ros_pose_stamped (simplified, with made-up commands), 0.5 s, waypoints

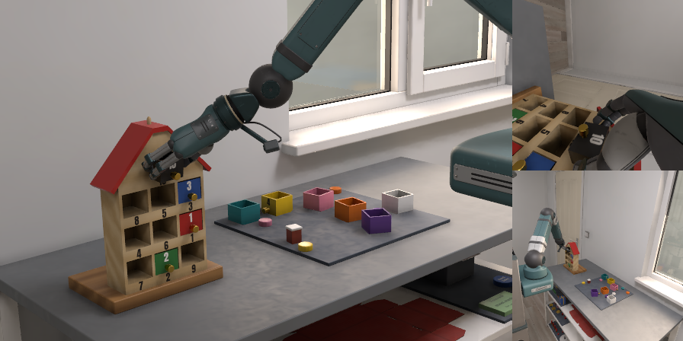R 503 511 256, 77 9 -63, -13 99 -3, 59, tips 15 10 124, 21 83 126, 4 83 126. Base. Camera -755 1270 638, 77 -58 -26, -61 -79 -3
pose: {position: {x: 0.5031, y: 0.5110, z: 0.2559}, orientation: {x: -0.067, y: 0.900, z: 0.016, w: 0.430}}
gripper: {position: 0.0587}
thumb: {thumb_x: 0.0152, thumb_y: 0.0097, thumb_z: 0.1243}
index: {index_x: 0.0211, index_y: 0.0834, index_z: 0.1257}
middle: {middle_x: 0.0042, middle_y: 0.0833, middle_z: 0.1255}
base: {forward: 0.0000, left: 0.0000, turn_left: 0.000}

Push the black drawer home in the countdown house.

pose: {position: {x: 0.4665, y: 0.5018, z: 0.2551}, orientation: {x: -0.043, y: 0.915, z: 0.039, w: 0.399}}
thumb: {thumb_x: 0.0152, thumb_y: 0.0101, thumb_z: 0.1243}
index: {index_x: 0.0212, index_y: 0.0831, index_z: 0.1257}
middle: {middle_x: 0.0043, middle_y: 0.0830, middle_z: 0.1256}
base: {forward: 0.0001, left: 0.0000, turn_left: 0.000}
